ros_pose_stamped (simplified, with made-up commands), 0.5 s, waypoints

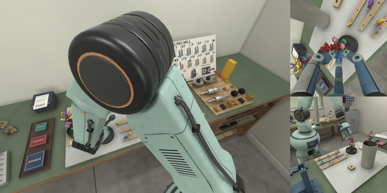R 445 145 130, 58 -19 -79, -76 22 -61, 0, tips 0 -9 146, 7 4 146, -5 4 147. Base. Camera 35 164 736, 56 -40 -73, -58 -82 0
pose: {position: {x: 0.4449, y: 0.1446, z: 0.1303}, orientation: {x: -0.564, y: 0.759, z: -0.265, w: 0.186}}
gripper: {position: 0.0000}
thumb: {thumb_x: 0.0000, thumb_y: -0.0091, thumb_z: 0.1462}
index: {index_x: 0.0066, index_y: 0.0043, index_z: 0.1464}
middle: {middle_x: -0.0051, middle_y: 0.0036, middle_z: 0.1466}
base: {forward: 0.0000, left: 0.0000, turn_left: 0.000}

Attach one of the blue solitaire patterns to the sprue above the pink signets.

pose: {position: {x: 0.4452, y: 0.1429, z: 0.1284}, orientation: {x: -0.566, y: 0.760, z: -0.261, w: 0.182}}
thumb: {thumb_x: 0.0000, thumb_y: 0.0003, thumb_z: 0.1421}
index: {index_x: -0.0042, index_y: -0.0027, index_z: 0.1392}
middle: {middle_x: 0.0060, middle_y: -0.0036, middle_z: 0.1395}
base: {forward: 0.0001, left: 0.0000, turn_left: 0.000}
